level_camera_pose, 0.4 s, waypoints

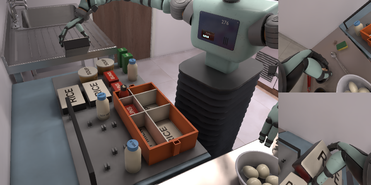R -273 373 875, 14 91 -39, -91 -3 -40, 81, tips 14 -18 99, 18 95 101, 3 94 103. L 318 398 365, 0 100 0, 71 0 71, 19, tips 13 -23 105, 18 -55 105, 3 -56 105. Base. Camera 649, 0 59 81, 100 0 0
R432593469514591461409497460081t500500500i500500500m500500500 L579600341500600500571500571019t500500500i500500500m500500500 B500500500

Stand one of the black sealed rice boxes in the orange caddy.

R449592455514591461409497459081t499524505i499477505m500488501 L580600341500600500571500571019
